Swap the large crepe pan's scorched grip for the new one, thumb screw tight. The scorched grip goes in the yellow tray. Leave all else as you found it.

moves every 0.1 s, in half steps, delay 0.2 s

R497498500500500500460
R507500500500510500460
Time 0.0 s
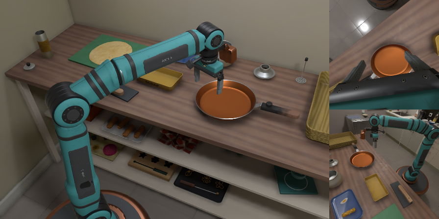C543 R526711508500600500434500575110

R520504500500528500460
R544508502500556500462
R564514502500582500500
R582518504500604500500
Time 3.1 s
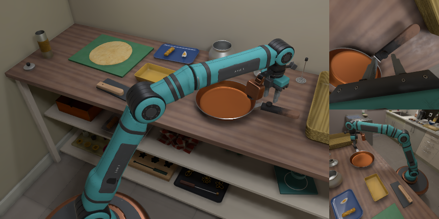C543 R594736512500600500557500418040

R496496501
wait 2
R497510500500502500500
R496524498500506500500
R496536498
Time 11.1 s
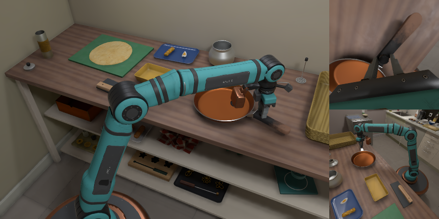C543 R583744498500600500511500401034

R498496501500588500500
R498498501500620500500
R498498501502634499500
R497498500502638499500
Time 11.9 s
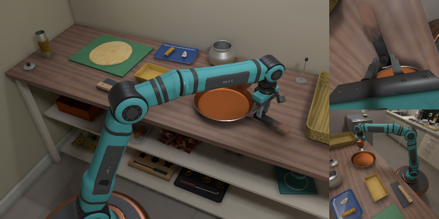C543 R583744498500600500416500446034

R497498500502638499500
R497496500502638499500
R497496500500638500500
R497496500500638500500
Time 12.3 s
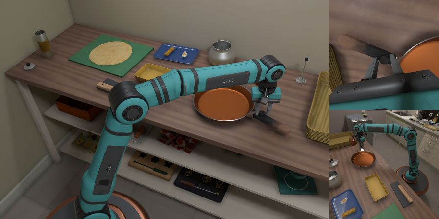C543 R583744498500600500403500523034

R497498500499638498500
R497498500499638498500
R497496500499638498500
R497498500500638500500
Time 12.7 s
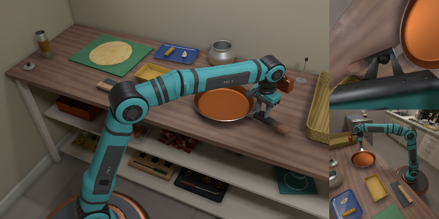C543 R583744498500600500450500587034

R497498500500638500500
R497498500500638500500
R498496501500638500500
R497496502500638500500
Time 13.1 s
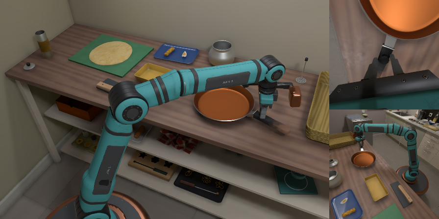C543 R583744498500600500528500596034

R496496501500638500500
R496498501500638500500
R497498500500638500500
R498498501500640500500
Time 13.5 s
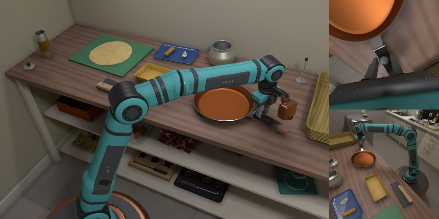C543 R583744498500600500589500546034

R498498501500638500500
R497496500500638500500
R497496500500630500500
R497496500500594500500
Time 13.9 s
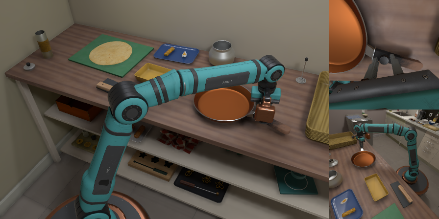C543 R583744498501600500594500467034

hold
R497498500500518500500
R497498500500504500466
hold
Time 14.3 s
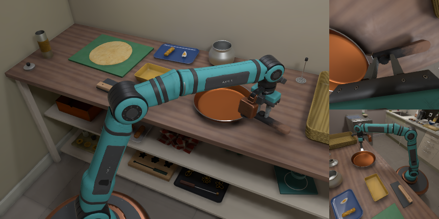C543 R583744498501600500567499425034

hold
hold
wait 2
R497496500500456500500
R497496500500410500500
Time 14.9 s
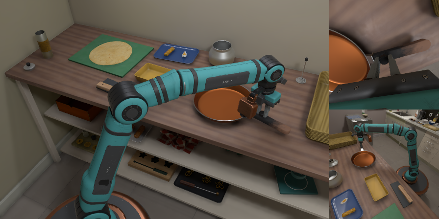C543 R583744498501600500566500425024

R497496500500376500500
R497496500500366500500
R497496500498364501500
R497496500498362501500
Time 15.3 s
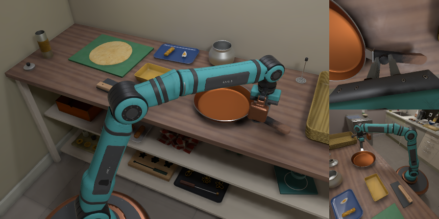C543 R583744498501600500594500466024

R497496500498362501500
R497496500498362501500
R497496500498362501500
R497496500498362501500
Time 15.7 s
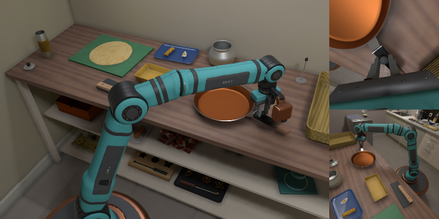C543 R583744498500600501590499544024

R497496500499362498500
R497496500499362498500
R497496500499362498500
R497496500499362498500
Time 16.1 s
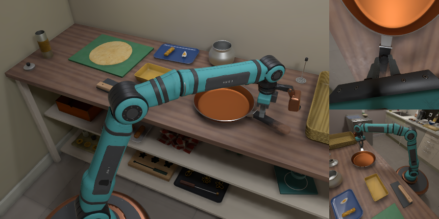C543 R583744498500600501530499595024

R497496500499362498500
R497496500499360498500
R497496500499360498500
R497496500499362498500
